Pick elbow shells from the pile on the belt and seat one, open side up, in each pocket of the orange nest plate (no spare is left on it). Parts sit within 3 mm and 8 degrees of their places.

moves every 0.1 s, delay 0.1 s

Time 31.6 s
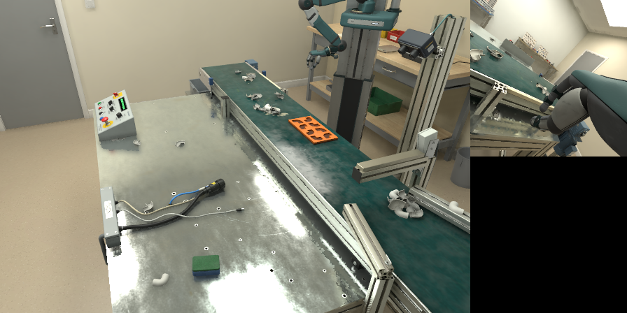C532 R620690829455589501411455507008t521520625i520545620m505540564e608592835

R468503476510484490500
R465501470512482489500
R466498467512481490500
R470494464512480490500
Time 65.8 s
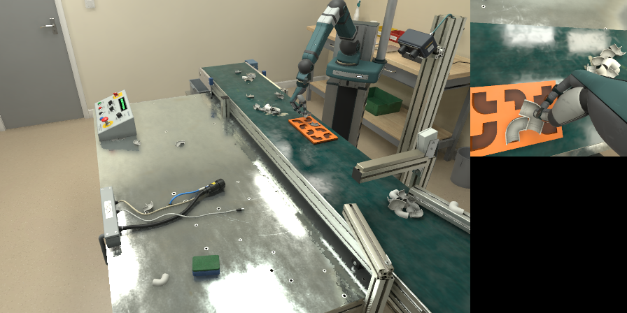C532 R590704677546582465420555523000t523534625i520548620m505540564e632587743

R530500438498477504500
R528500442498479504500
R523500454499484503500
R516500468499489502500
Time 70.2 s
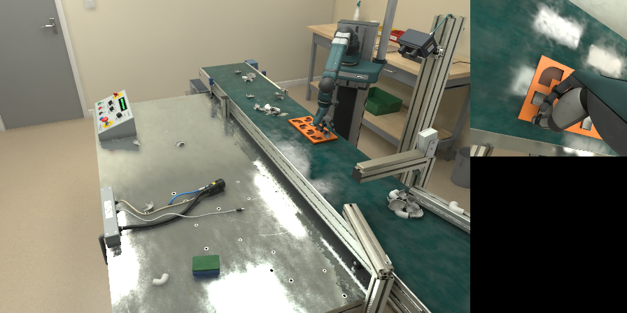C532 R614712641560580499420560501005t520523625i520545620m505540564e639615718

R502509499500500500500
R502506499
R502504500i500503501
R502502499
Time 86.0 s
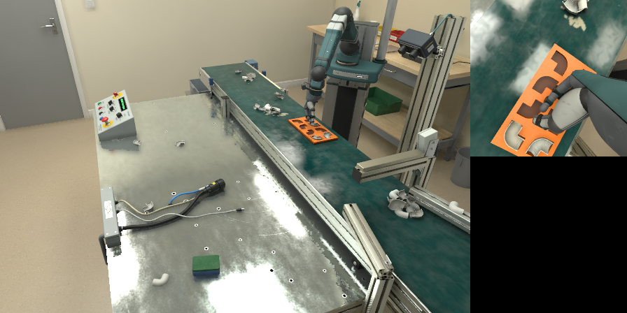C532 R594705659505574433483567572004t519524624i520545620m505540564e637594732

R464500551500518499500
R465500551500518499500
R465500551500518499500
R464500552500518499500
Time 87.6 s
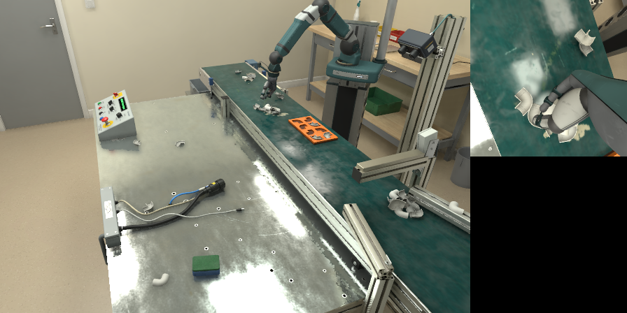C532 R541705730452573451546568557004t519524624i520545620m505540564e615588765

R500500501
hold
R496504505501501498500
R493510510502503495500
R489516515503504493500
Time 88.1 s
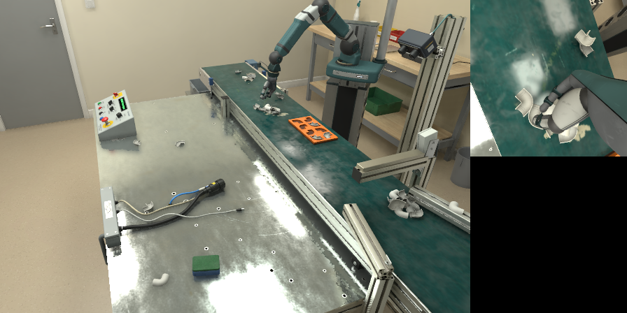C532 R540706731452573452547568557004t519524624i520545620m505540564e614588765

R488518516503504493500
R491518512502502495500
R496517506501501497500
R499515501
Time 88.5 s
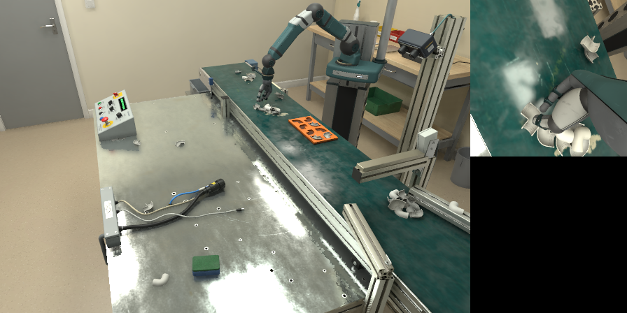C532 R536713737457579457556561557004t519524624i520545620m505540564e607596765

R499513499
R498508499
R499504499
R499501499
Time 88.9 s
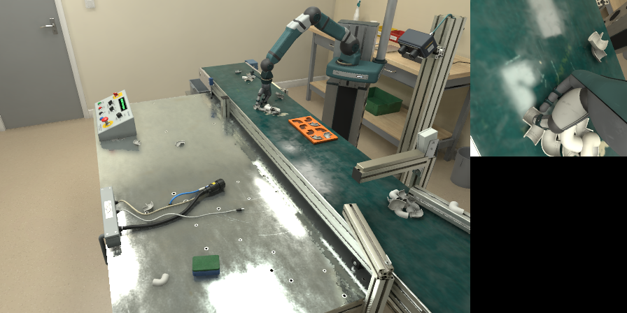C532 R536718737458580457556560557004t519524624i520545620m505540564e605599765

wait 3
Rt500502501
Rt500503501
Rt500504501
Rt500506500
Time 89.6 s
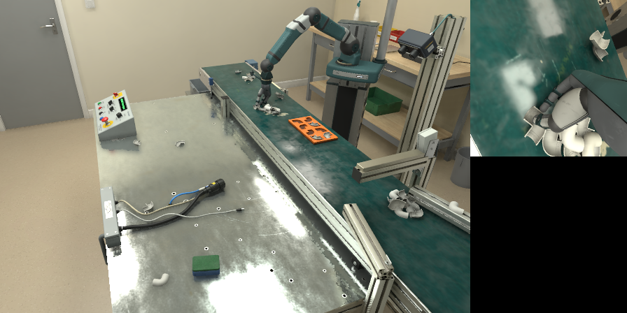C532 R535719737458580457556560557002t519525625i520545620m505540564e605600764

Rt501507499
Rt501508499
Rt501509498i501501500
Rt502509498i501502500
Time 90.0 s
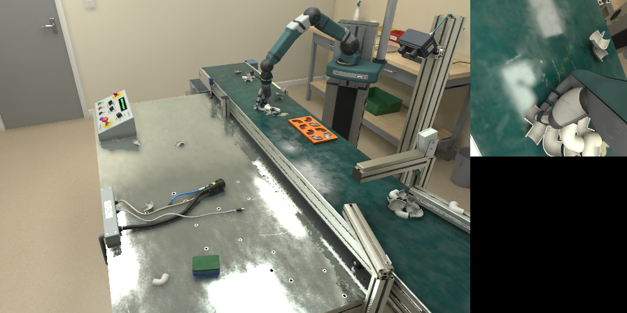C532 R535719737458580457556560557000t519531625i520545620m505540564e605600764

Rt502509498
hold
Ri500499500
Ri500498500
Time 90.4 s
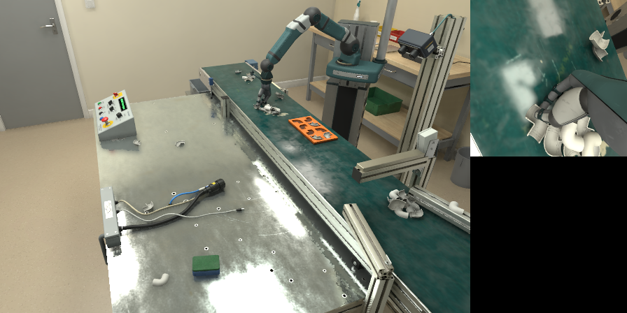C532 R535718737458580457556560557000t520534625i521547620m505540564e605600764

Ri500497500
R500498500
R500493500i500497499
R500483500i499496498
R501475499
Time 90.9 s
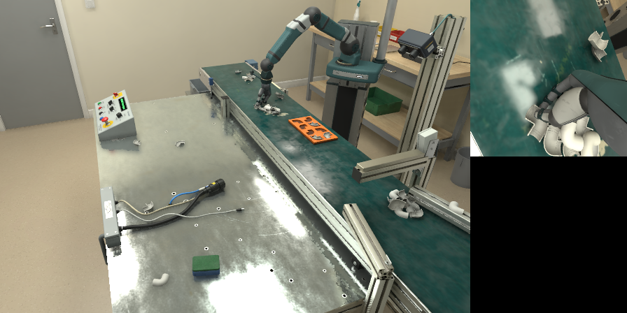C532 R535717737458580457556560557000t520534625i521547621m505540564e605599765

R505471495500497500500
R508472491500493499500
R510480488500491499500
R510489488500491499500
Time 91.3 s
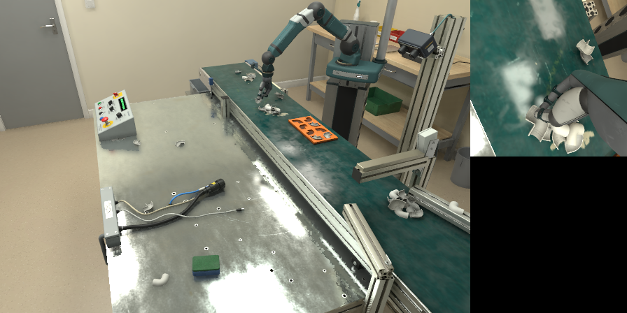C532 R537706735460580456554560559000t521535625i520546621m505540564e610592765

R507496492500494499500
hold
hold
hold
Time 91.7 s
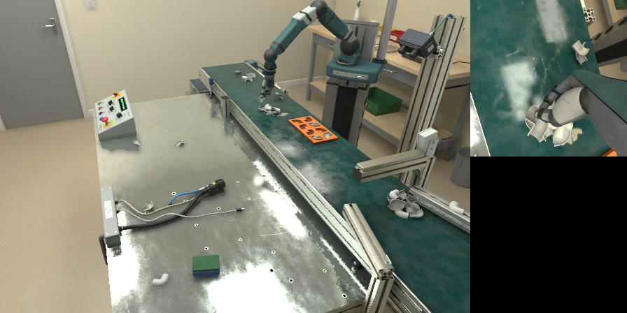C532 R540703732465581453549559564000t521535625i520546621m505540564e612590765

R508501492500494500500
R517501482499487501500
R529501468499478503500
R538501458498470504500
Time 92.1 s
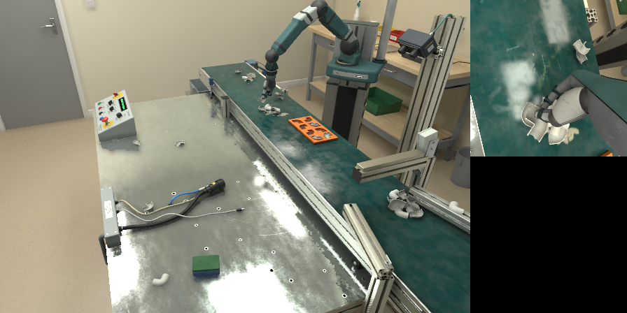C532 R544704728468580449543560568000t521535625i520546621m505540564e614589763

R543501453498466505500
R544501452498465505500
R543501451498465505500
R541501452499466504500
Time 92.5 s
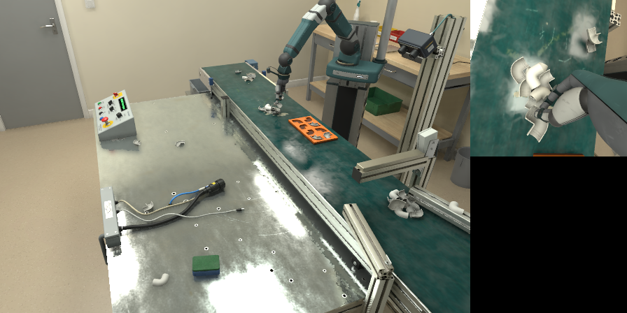C532 R561704710489577437505563577000t521535625i520546621m505540564e622585757

R533501461499473504500
R523501472499481503500
R512500485
R504499495500497500500
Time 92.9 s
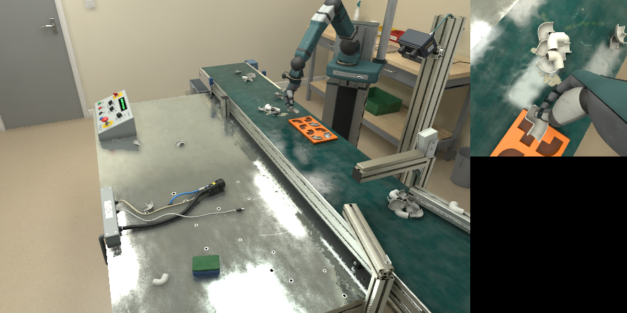C532 R576705694510576436472564572000t521535625i520546621m505540564e628585751

hold
R500500500
R500501499
R501504496503500496500
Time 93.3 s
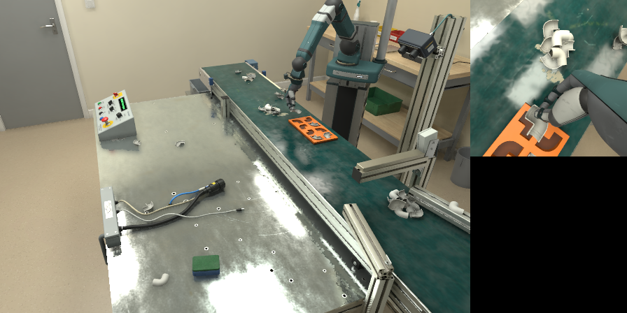C532 R577705692512576436470564571000t521535625i520546621m505540564e628585750

R503507493507499492500
R504511488511499489500
R504513486512499487500
R503513489511500489500
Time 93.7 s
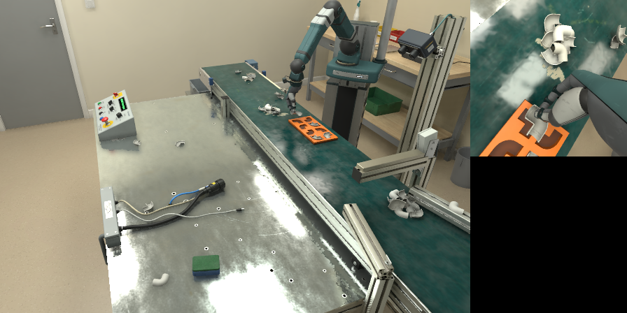C532 R578707690520580444475560576000t521535625i520546621m505540564e626590746

R502513493507500493500
R501512497503500497500
R500510499
R500508500
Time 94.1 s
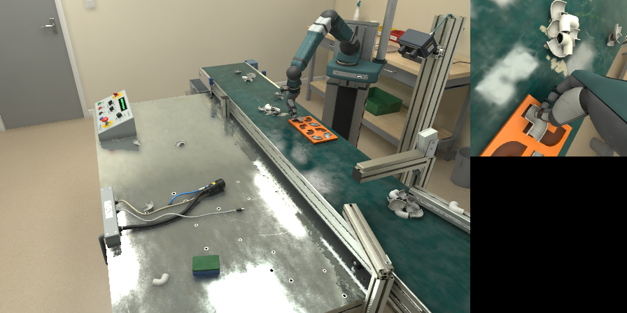C532 R580713687529583453481553583000t521535625i520546621m505540564e622599739

R499505500
hold
R500502500t502506498
Ri500498499
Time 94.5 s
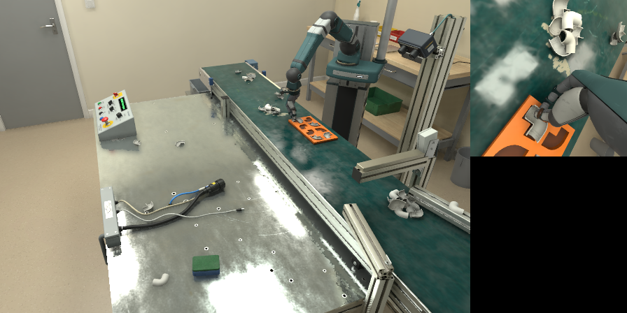C532 R580715687529583453481553583000t521534625i520545620m505540564e621600739

Rt503507498
Rt500495500i501500500
Rt500496500
Rt499496500
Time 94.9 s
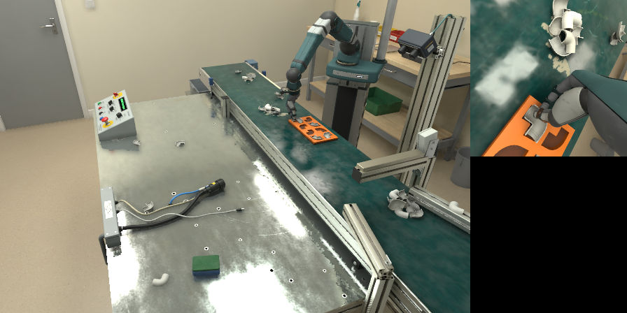C532 R580715687529583453481553583000t522533625i520545620m505540564e621600739

Rt498496500
Rt497496500i500501500
Rt498495500
Rt499495500
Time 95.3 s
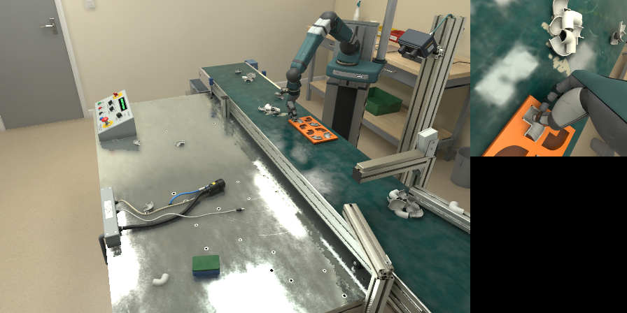C532 R580715687529583453481553583000t521527625i521544619m505540564e621600739

Rt500497500
Ri501500500
Rt501500500
hold
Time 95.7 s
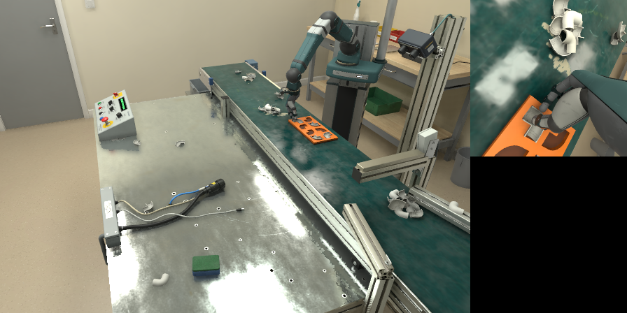C532 R580715687529583453481553583004t520523625i521544619m505540564e621600739

hold
R499499502t500501500
R499497504
R499489504
R500482501t499500500
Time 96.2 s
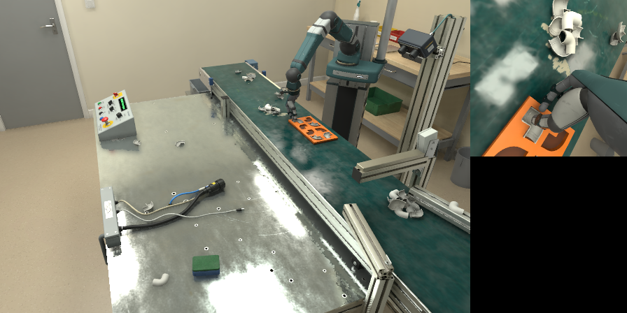C532 R580715687529583453481553583004t520524625i522544619m505540564e621600739

R503485494498500503500
R507495488495500505500t498500500
R510502482492499508500
R512505480491499509500
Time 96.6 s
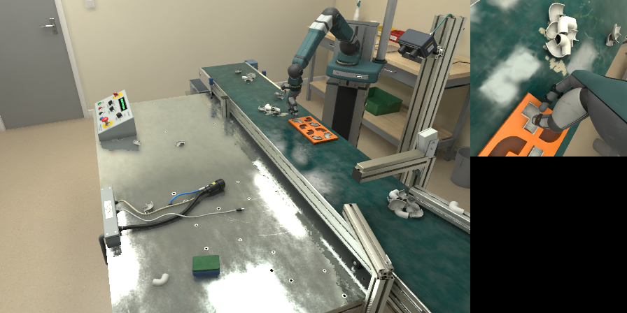C532 R581710685526583450479555581003t519524625i522544619m505540564e624596741

R508505487494500506500
R503505495
R499508499
R499510499
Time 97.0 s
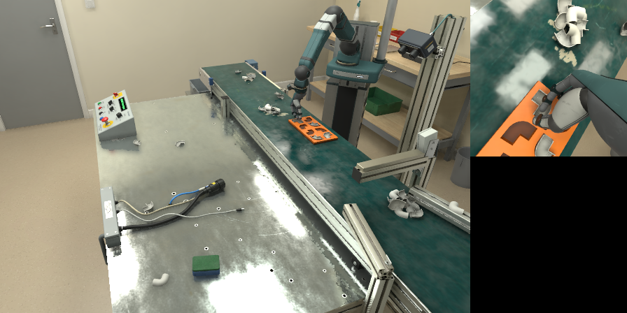C532 R584712680520580443474560576003t518524625i522544619m505540564e627594739

R499509498
R499506498
R499504498i500501500
R499502498500499500500
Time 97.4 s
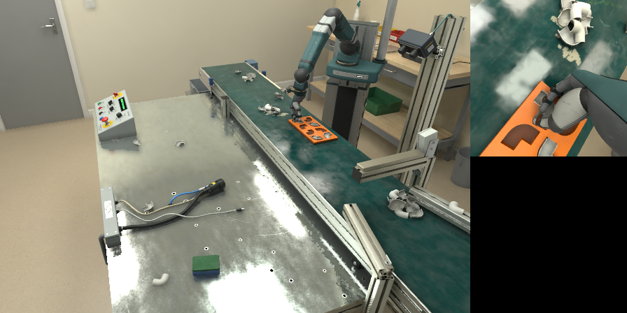C532 R583715679520580443474560576002t518524625i521542617m505540564e626596738

R500494498
R502486500499500501500
R509481507497500503500
R516481513495499504500
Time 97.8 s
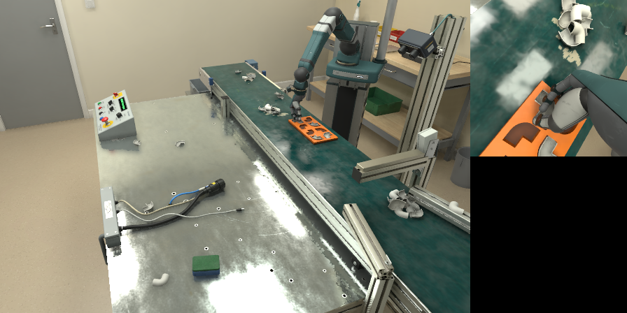C532 R583713679520580443474560575003t518524625i521543618m505540564e627595739

R520484515494499505500
R518489513494499505500
R511494508
R504498504
